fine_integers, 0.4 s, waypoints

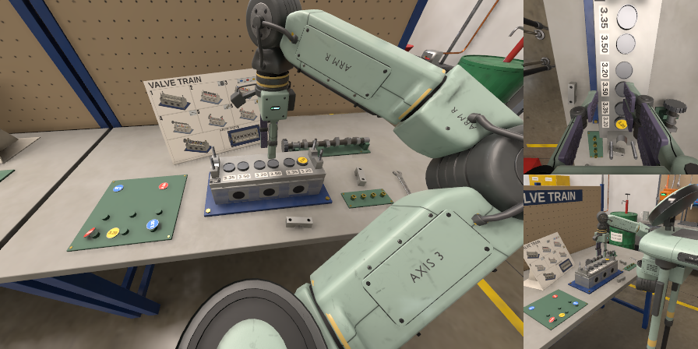R 605 -77 193, 0 -1 -100, 100 0 0, 37. Base. Head -7 45. Camera 237 -10 460, 70 -9 -70, -12 -99 0
60456,-7722,19286,22119,22218,-56,3721,0,0,0,-1218,7813

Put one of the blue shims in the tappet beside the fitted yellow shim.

56811,6991,20930,22174,22255,-11,3723,-8,-5,0,-1207,7806
